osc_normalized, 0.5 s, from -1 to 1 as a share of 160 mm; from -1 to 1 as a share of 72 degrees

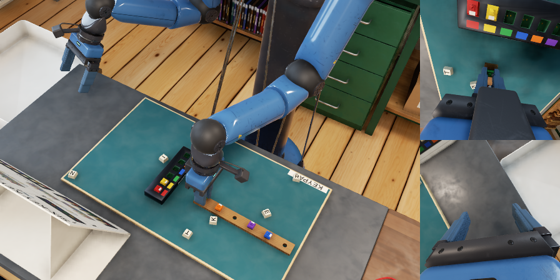R 434 -406 96, 43 -18 -89, -34 -94 3, 94. L 537 80 35, 1 0 -100, -100 0 -1, 15. Base. Camera 1120 386 1015, -58 -30 -76, -52 85 6

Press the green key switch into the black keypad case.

[0.000, 0.000, 0.000, 0.000, 0.000, 0.000, -1.00, 0.002, 0.000, 0.105, 0.000, 0.000, -0.007, 1.00, 0.000, 0.000, 0.000]
